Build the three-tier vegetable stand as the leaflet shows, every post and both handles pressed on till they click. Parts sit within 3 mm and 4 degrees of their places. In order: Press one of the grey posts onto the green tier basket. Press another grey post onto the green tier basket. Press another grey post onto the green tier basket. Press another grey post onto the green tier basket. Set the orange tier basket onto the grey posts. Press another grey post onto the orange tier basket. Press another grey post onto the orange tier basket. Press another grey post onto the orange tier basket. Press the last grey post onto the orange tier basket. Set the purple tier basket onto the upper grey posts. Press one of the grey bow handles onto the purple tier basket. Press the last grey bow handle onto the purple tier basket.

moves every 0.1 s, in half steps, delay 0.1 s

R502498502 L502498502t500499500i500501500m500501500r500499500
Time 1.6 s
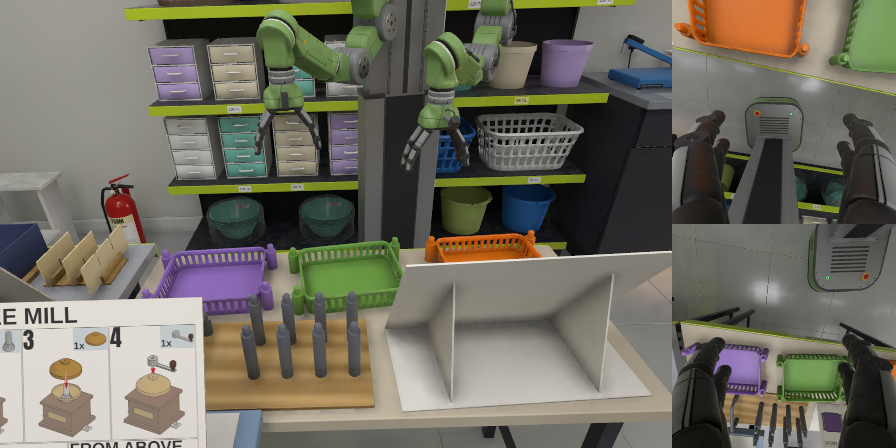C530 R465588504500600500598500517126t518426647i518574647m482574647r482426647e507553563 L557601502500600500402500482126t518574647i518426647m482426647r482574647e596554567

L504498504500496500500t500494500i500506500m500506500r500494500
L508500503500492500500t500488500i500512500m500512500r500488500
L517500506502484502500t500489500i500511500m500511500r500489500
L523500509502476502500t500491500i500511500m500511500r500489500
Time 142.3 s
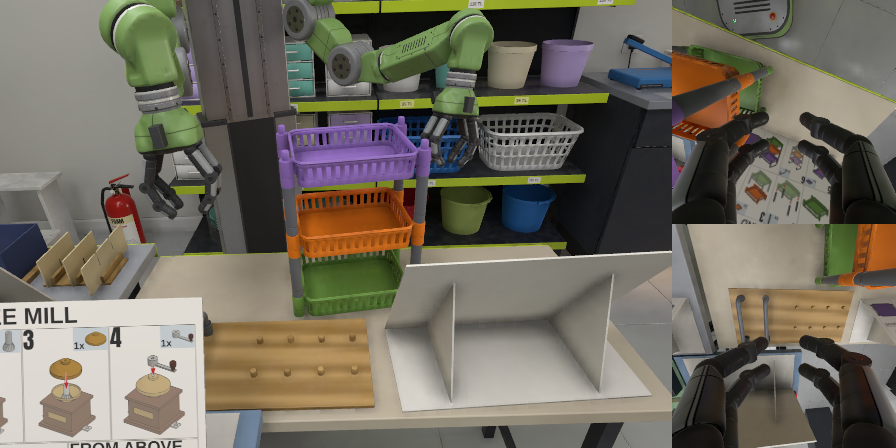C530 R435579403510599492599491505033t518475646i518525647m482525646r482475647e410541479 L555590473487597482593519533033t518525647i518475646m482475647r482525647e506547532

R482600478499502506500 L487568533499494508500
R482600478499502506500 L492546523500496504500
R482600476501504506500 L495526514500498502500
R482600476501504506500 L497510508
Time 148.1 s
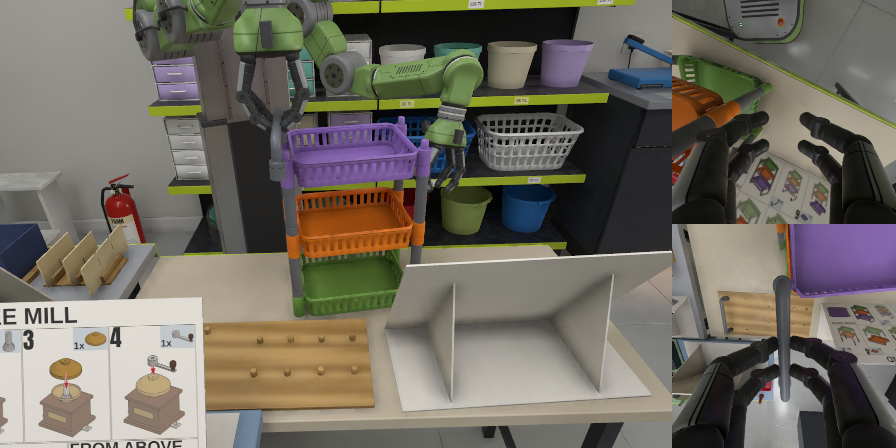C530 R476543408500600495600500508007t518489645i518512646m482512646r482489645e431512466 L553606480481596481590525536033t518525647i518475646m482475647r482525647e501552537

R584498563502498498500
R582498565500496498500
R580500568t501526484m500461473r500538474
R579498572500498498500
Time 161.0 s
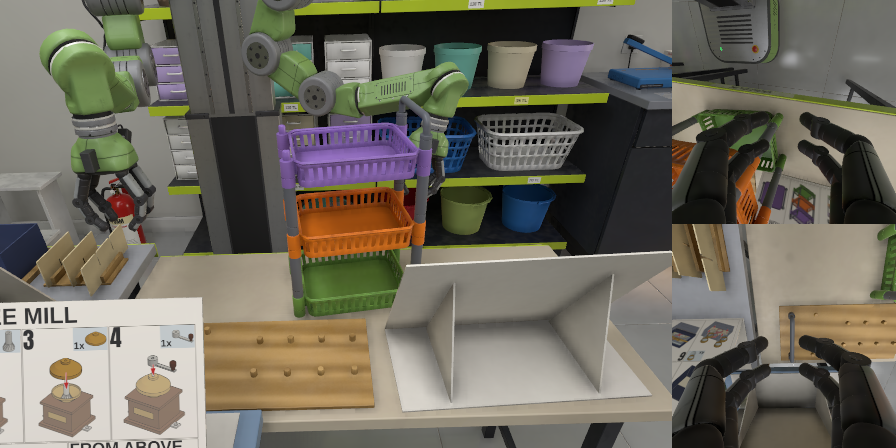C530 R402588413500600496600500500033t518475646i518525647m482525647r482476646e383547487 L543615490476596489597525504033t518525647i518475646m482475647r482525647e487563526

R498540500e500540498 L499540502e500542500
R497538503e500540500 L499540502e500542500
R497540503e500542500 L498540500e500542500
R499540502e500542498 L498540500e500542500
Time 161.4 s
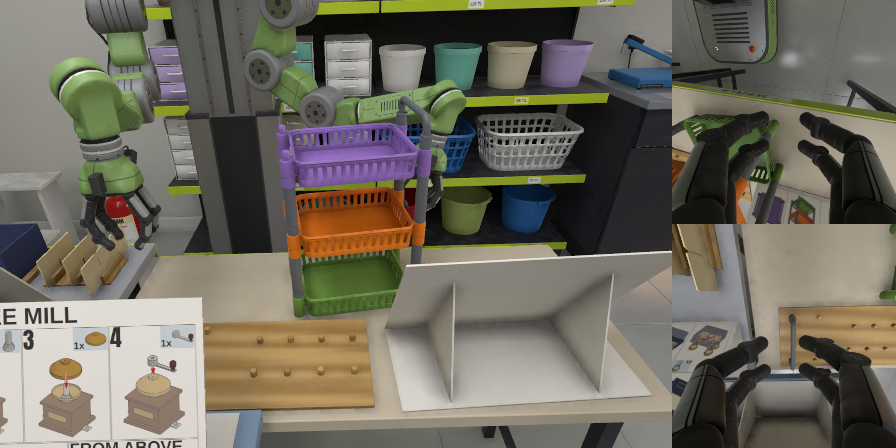C530 R402597413500600496600500500033t518475646i518525647m482525647r482476646e383556487 L543624490476596489597525504033t518525647i518475646m482475647r482525647e487573526

R499538502e500542498 L499538502e500540500
R499538502e500540498 L499538502e500540500
R499540502e500540498 L499538502e500540500
R499534502e500536498 L498532500e502536500
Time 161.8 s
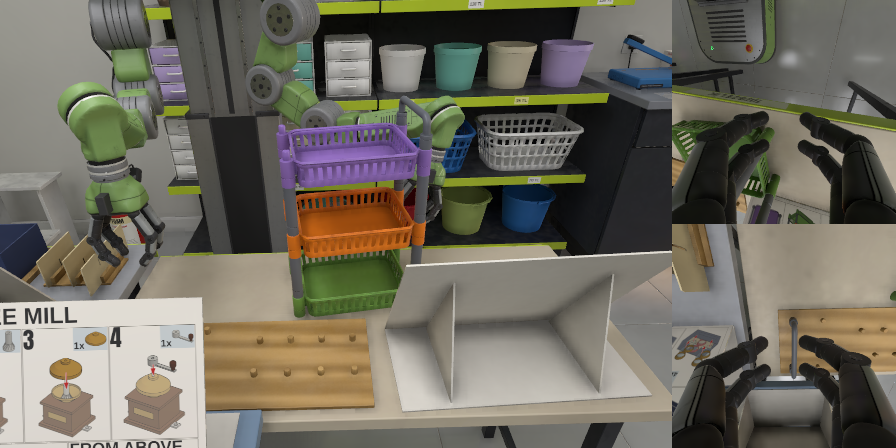C530 R402606413500600496600500500033t518475646i518525647m482525647r482476646e383565487 L543633490476596489597525504033t518525647i518475646m482475647r482525647e487582526

R498520500e501528496 L498520500e501530498
R498508500e500514498 L499508502
Re501504498 Le501504498
hold
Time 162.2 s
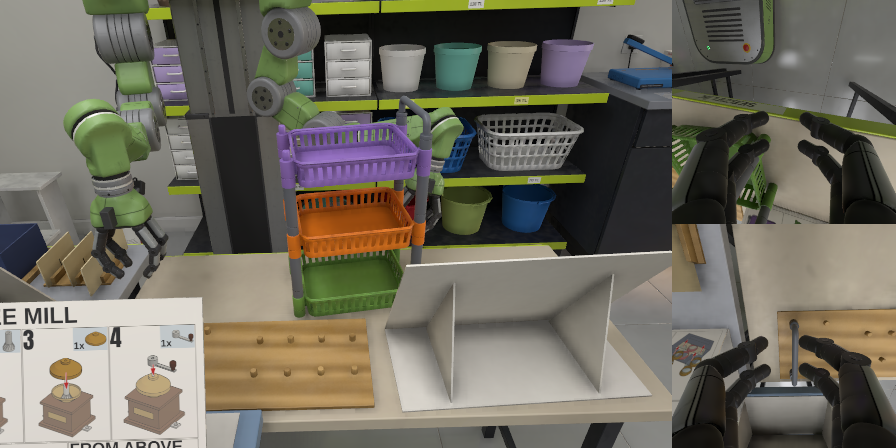C530 R402612413500600496600500500033t518475646i518525647m482525647r482476646e383571487 L543638490476596489597525504033t518525647i518475646m482475647r482525647e487588526

hold
R503508487 L498500500
R507518469
R513526452
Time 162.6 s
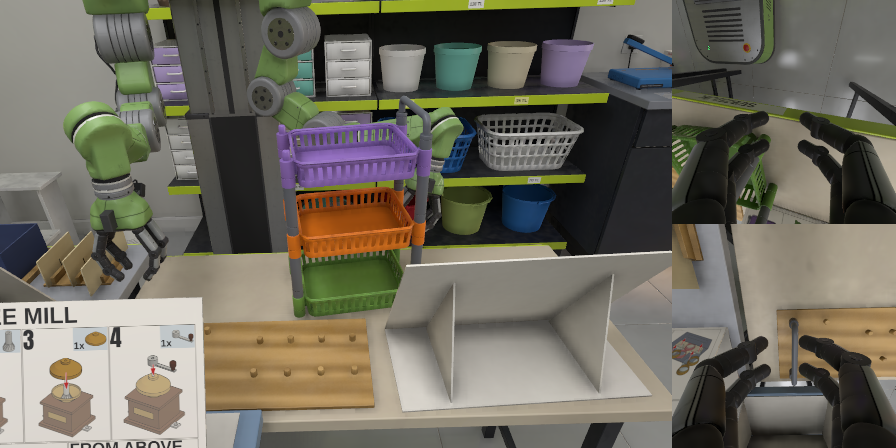C530 R403613410500600496600500500033t518475646i518525647m482525647r482476646e383571485 L543638490476596489597525504033t518525647i518475646m482475647r482525647e487588526

R518530438
R519532436
R517532442
R511528460
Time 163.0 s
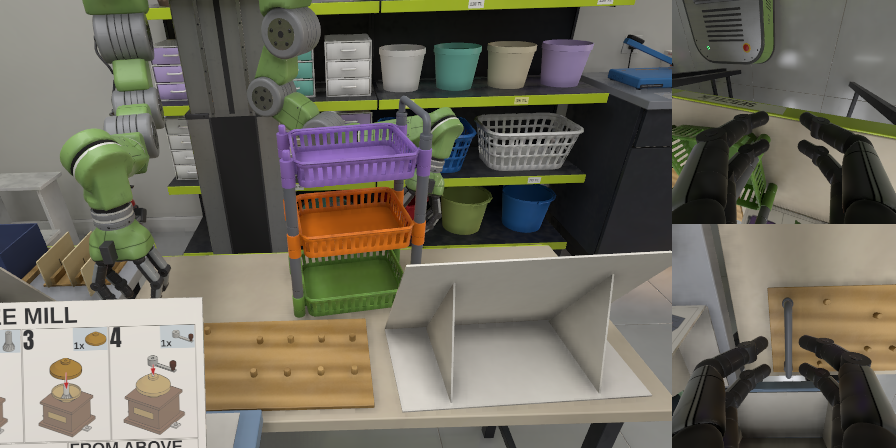C530 R407620397499600497600501500033t518475646i518525647m482525647r482476646e386571474 L543638490476596489597525504033t518525647i518475646m482475647r482525647e487588526

R505522478
R501512494
hold
hold
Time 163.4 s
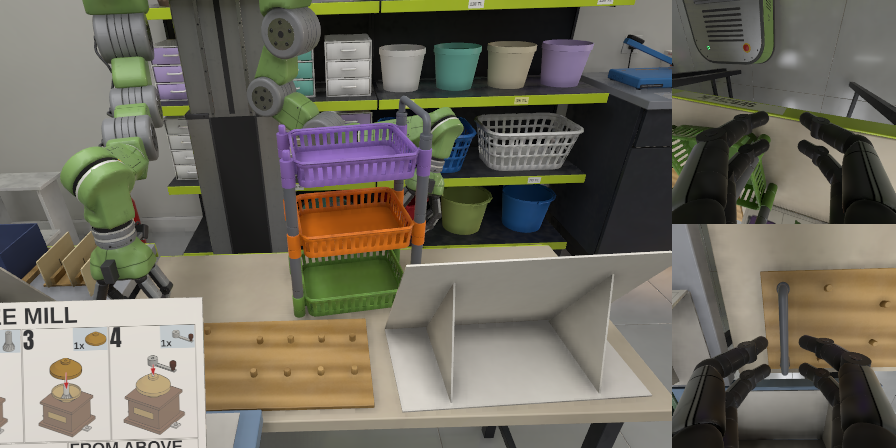C530 R408624393500600496600500500033t518475646i518525647m482525647r482476646e388570469 L543638490476596489597525504033t518525647i518475646m482475647r482525647e487588526

R498500500
R498500500
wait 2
R499518502
R498538500t500502501i500498500m500498500r500501501
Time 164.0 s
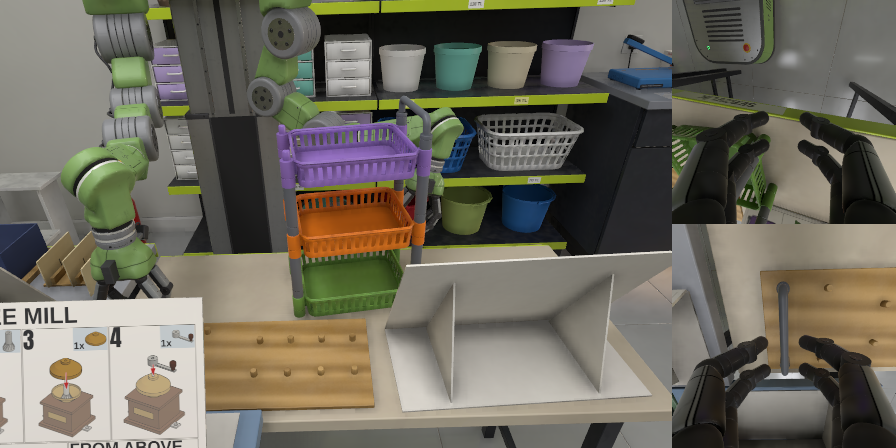C530 R408624393500600496600500500033t518475646i518525647m482525647r482476646e388571469 L543638490476596489597525504033t518525647i518475646m482475647r482525647e487588526

R498546500t500504499i500493498m500492498r500506499
R498542500t500501500i500498500m500497500r500501500
R499538502t500505500i500496500m500495500r500505500
R499532502i500497501m500496501
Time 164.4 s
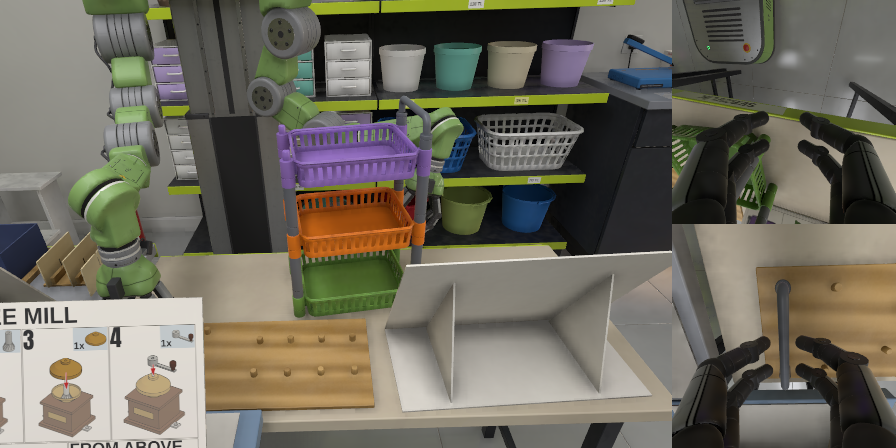C530 R408633392500600496600500500026t518478646i518520646m482521646r482479646e388574469 L543638490476596489597525504033t518525647i518475646m482475647r482525647e487588526

R498518500t500504500r500504500
Rt500505500i500496500m500495500r500505500
Rt500505500i500495500m500494500r500505500
Rt500505500i500495500m500494500
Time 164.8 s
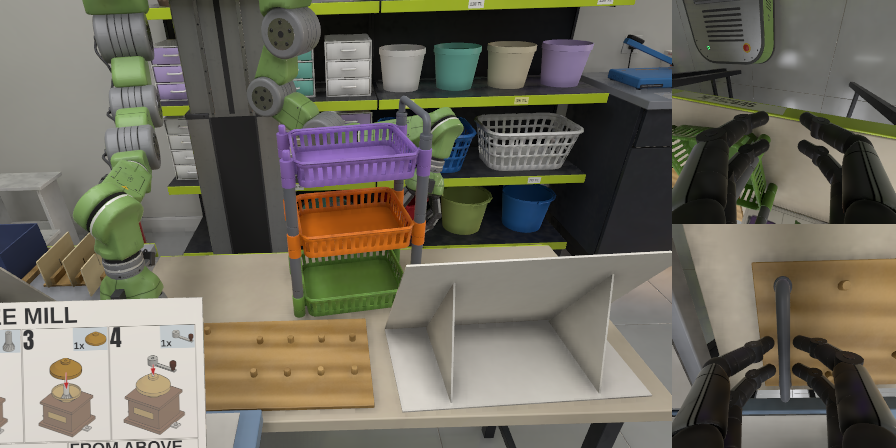C530 R408638392500600496600500500018t518483646i518517647m482517647r482483646e388575469 L543638490476596489597525504033t518525647i518475646m482475647r482525647e487588526

Rt500505500i500495500m500494500r500505500
Rt500499500i500498500m500499499r500501500
Rt500511495i500483493m500482492r500517493
Rt500522488i500468482m500467481r500531482
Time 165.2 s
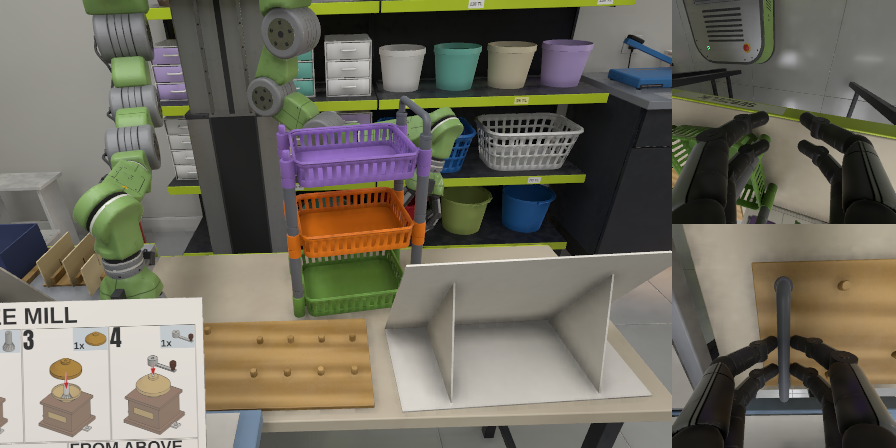C530 R408638392500600496600500500011t518486647i518514647m482513648r482486647e388576470 L543638490476596489597525504033t518525647i518475646m482475647r482525647e487588526

Rt500530482i500460472m500458471r500541472
R499498502m500460471
Ri500462474m500460472 L497500505
L490514517
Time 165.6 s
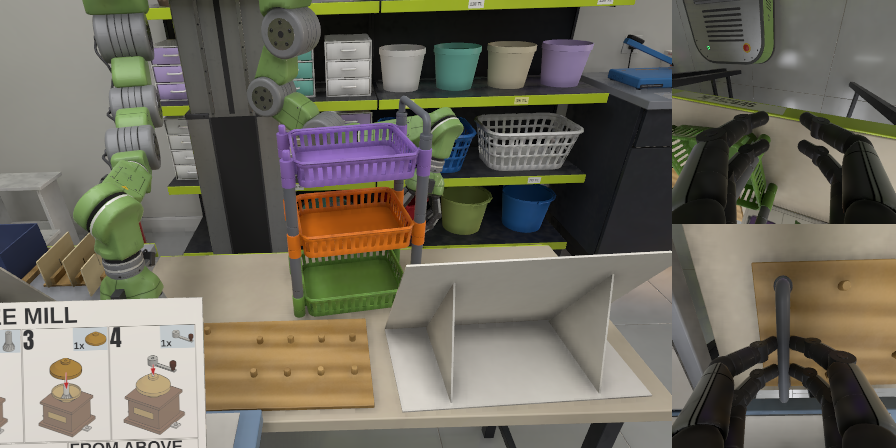C530 R408638392500600496600500500007t518488646i518511646m482511646r482488646e387576470 L543638490476596489597525504033t518525647i518475646m482475647r482525647e487588526

L482528529
L479530532
L482524527
L490514517
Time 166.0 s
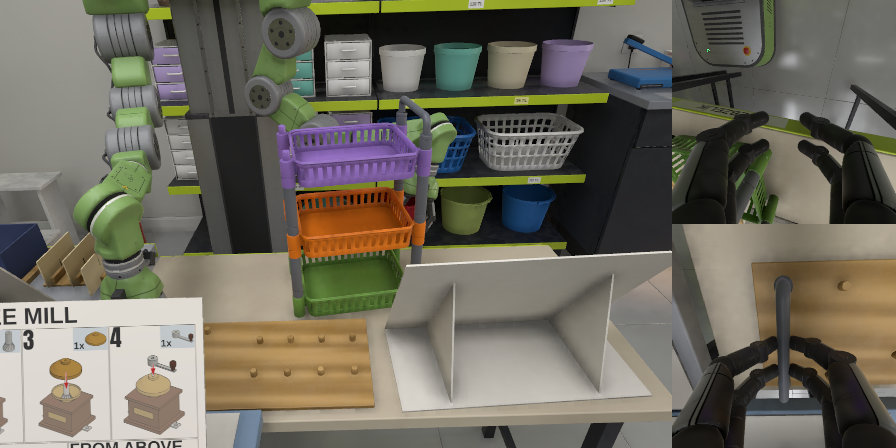C530 R408638392500600496600500500007t518488646i518511646m482511646r482488646e387576470 L540643495476596488597525504033t518525647i518475646m482475647r482525647e483590528

hold
hold
hold
R499496502 L498496500
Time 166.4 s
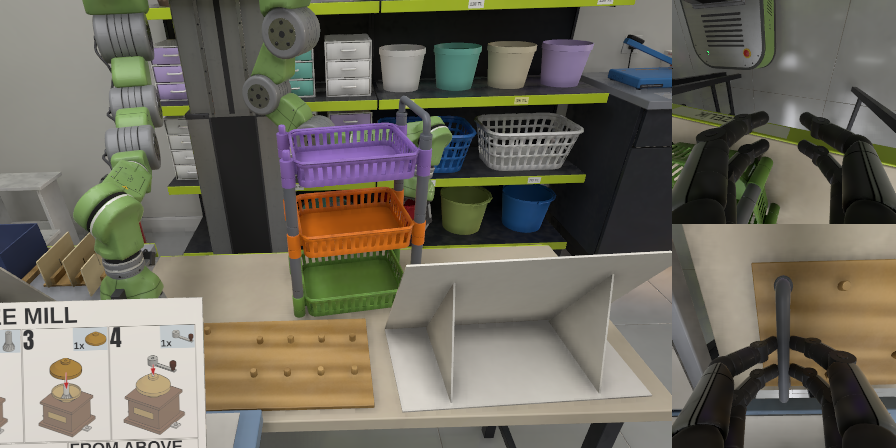C530 R408638392500600496600500500007t518488645i518511646m482511646r482488646e387576470 L539645497476596489597525504033t518525647i518475646m482475647r482525647e482591529

R499488502e500484498 L498488500
R499476502e500470498 L499476502
R499462502e501462496 L499464502e501464498
R497454503e500456498 L499454502e500456500
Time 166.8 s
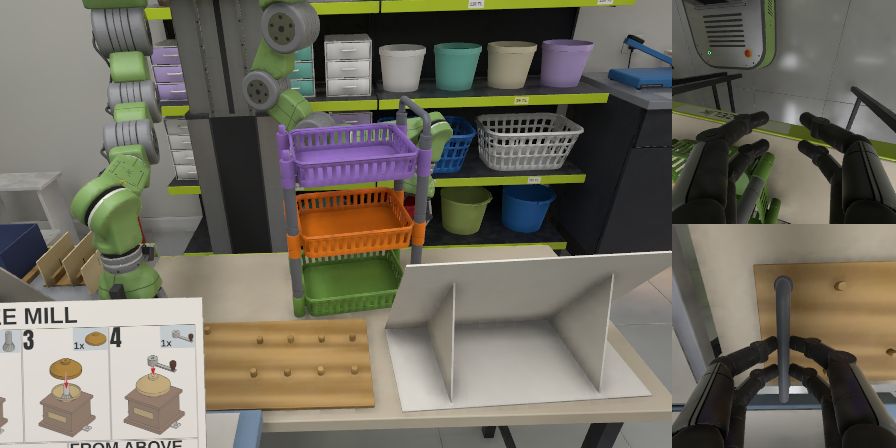C530 R408634392500600496600500500007t518488645i518511646m482511646r482488646e388572470 L539642496476596489597525504033t518525647i518475646m482475647r482525647e482589529

R498446500e500448498 L499446502e500448500
R498440500e500446498 L499440502e500446500
R499444502e500450498 L498442500e502450500
R499448502e500452498 L498448500e502452500
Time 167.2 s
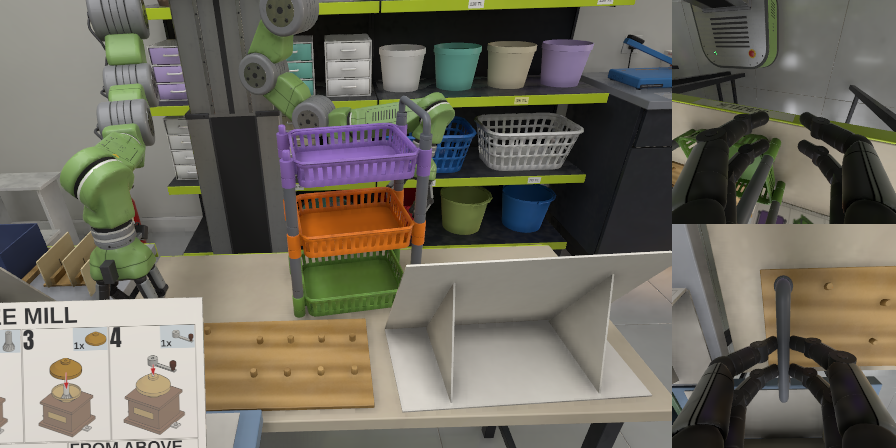C530 R408622392500600496600500500007t518488645i518511646m482511646r482488646e387562470 L539630496476596488597525504033t518525647i518475646m482475647r482525647e482578529

R499454502e500454498 L499454502e500454500
R499456502e500454498 L499456502e500456500
R497454503e500454498 L499454502e500456500
R497452503e500452498 L499452502e500456500
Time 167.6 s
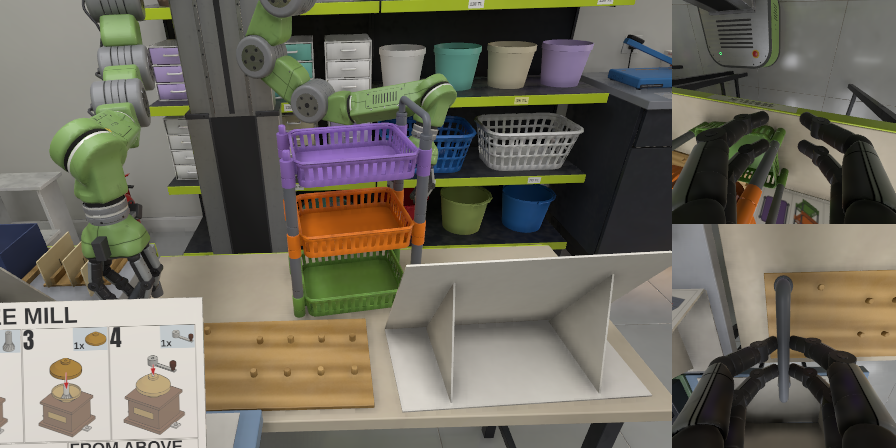C530 R408612392500600496600500500007t518488645i518511646m482511646r482488646e388552470 L539620496476596489597525504033t518525647i518475646m482475647r482525647e482567529

R499452502e500452498 L499452502e500456500
R499456502e501454496 L498454500e500456500
R498456500e499456496 L498456500e500456500
R499458502e500458498 L499458502e500458500
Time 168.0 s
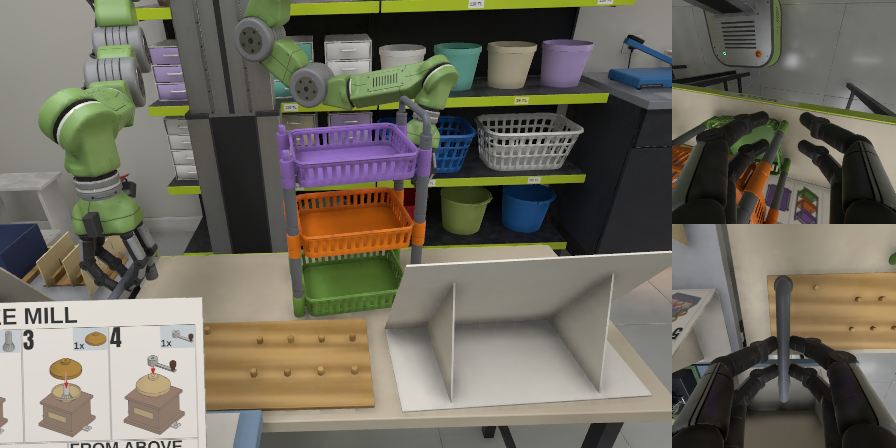C530 R408602392500600496600500500007t518488645i518511646m482511646r482488646e388542470 L539609496476596489597525504033t518525647i518475646m482475647r482525647e482557529

R499460502e500458498 L499460502e500460500
R499466502e500460498 L499466502e500464500
R497474503e500468498 L499476502e500472500
R499486502 L498486500
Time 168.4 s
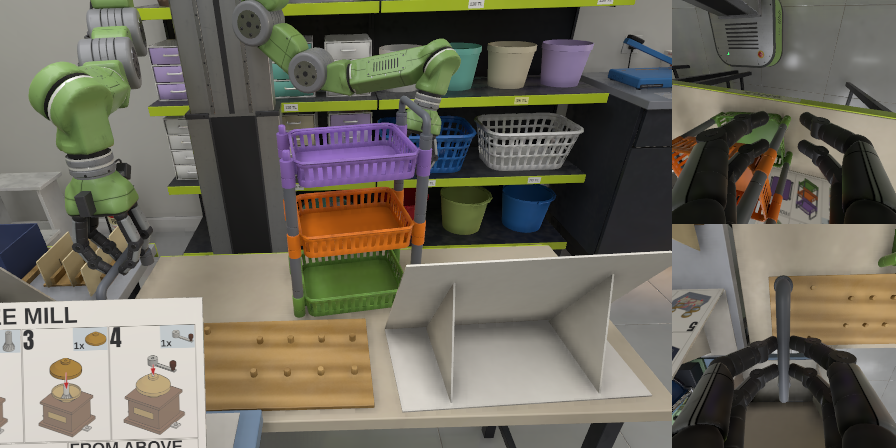C530 R408594392500600496600500500007t518488645i518511646m482511646r482488646e388533470 L539602497476596489597525504033t518525647i518475646m482475647r482525647e482549529

hold
hold
hold
hold
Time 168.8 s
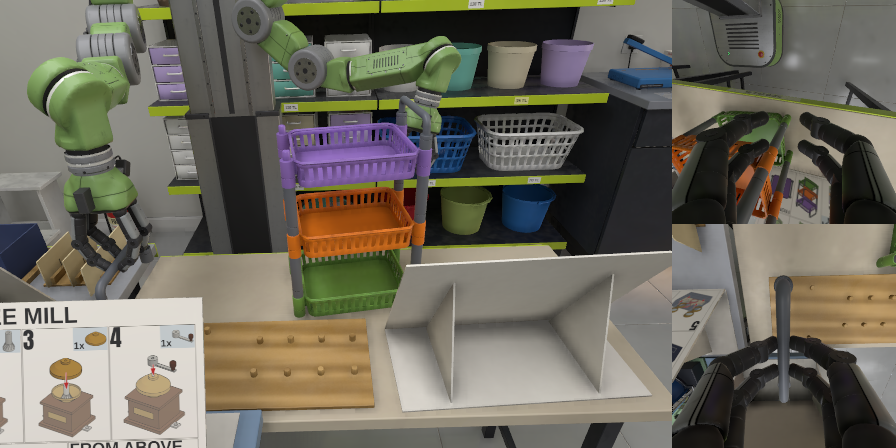C530 R408593392500600496600500500007t518488645i518511646m482511646r482488646e388531470 L539601496476596489597525504033t518525647i518475646m482475647r482525647e482547529

R497476505
R502454508
R522446521500498500500
R544446538500496500500
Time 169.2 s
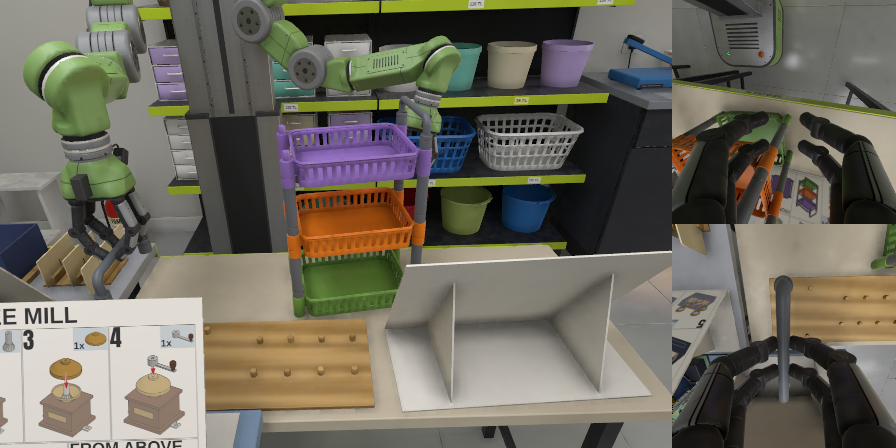C530 R409587393500600495600500501007t518488645i518511646m482511646r482488646e388530470 L539601496476596489597525504033t518525647i518475646m482475647r482525647e482547529

R558448552500496500500
R566450558500496500500
R571450561502494500500 L499498502
R571450561502494500500
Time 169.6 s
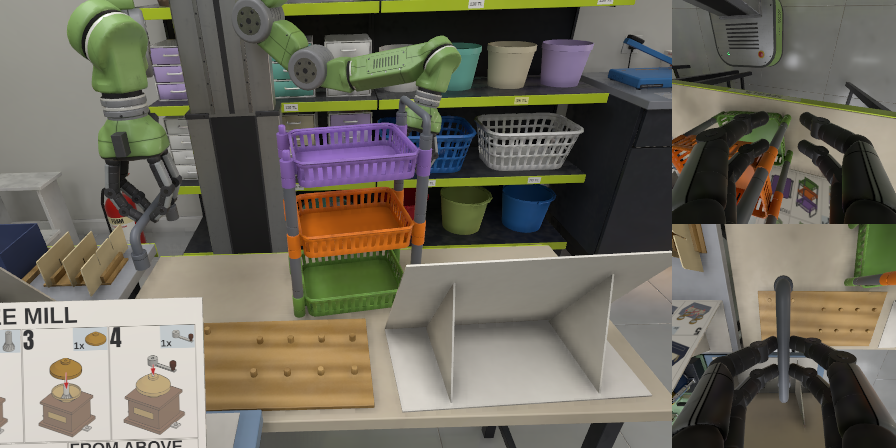C530 R422576404500600495600500504007t518488645i518511646m482511646r482488646e392529477 L539601496476596489597525504033t518525647i518475646m482475647r482525647e482547529

R570450559500496502500
R571450561500496502500
R571450561502494500500
R571450561502494500500
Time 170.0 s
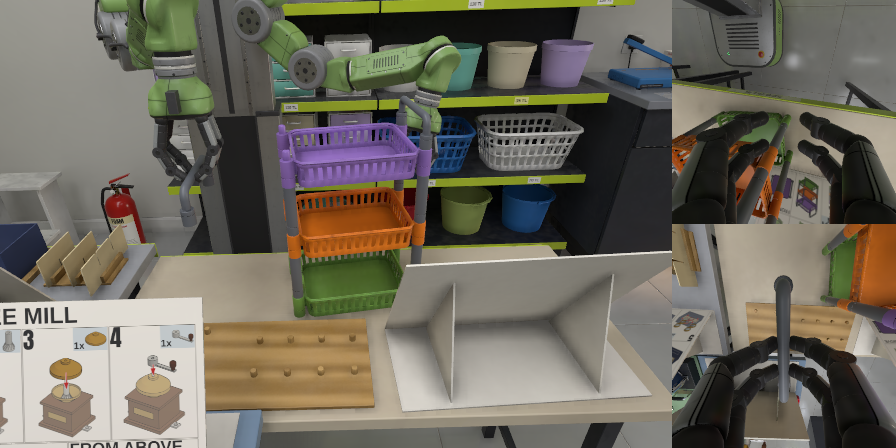C530 R438566417500600494600501508007t518488645i518511646m482511646r482488646e398525483 L539601496476596489597525504033t518525647i518475646m482475647r482525647e482547529

R571448561500494500500
R569448561500494500500
R569450561e532452521 Le502502500
R568450559502496500500e530442521 Le502504500
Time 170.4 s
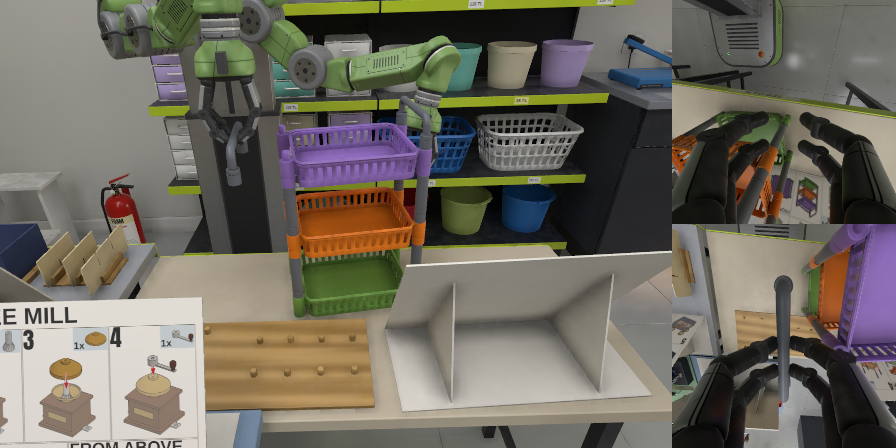C530 R454555430500600494599501512007t518489645i518511646m482511646r482488646e405519488 L539601496476596489597525504033t518525647i518475646m482475647r482525647e482547529

R566452558500494500500
R561456555
R545476542500496500500
R527494524
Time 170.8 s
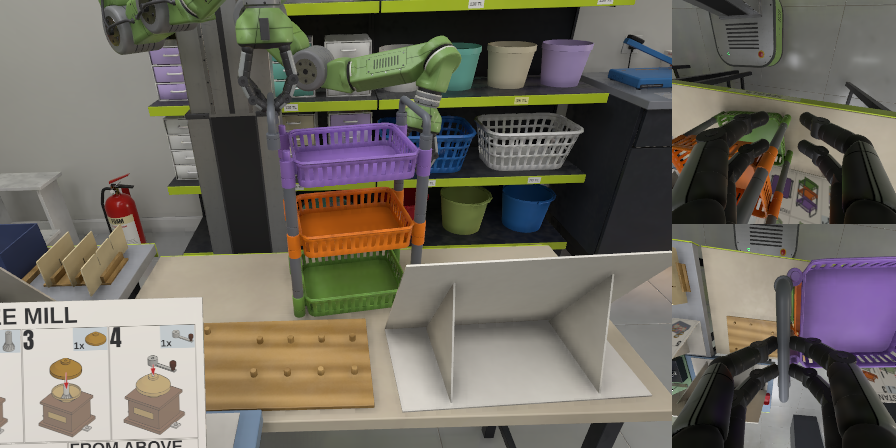C530 R468545442500600494599501515007t518489645i518511646m482511646r482488646e412509492 L539601496476596489597525504033t518525647i518475646m482475647r482525647e482547529

R509502512
R499500504501500498500
hold
hold
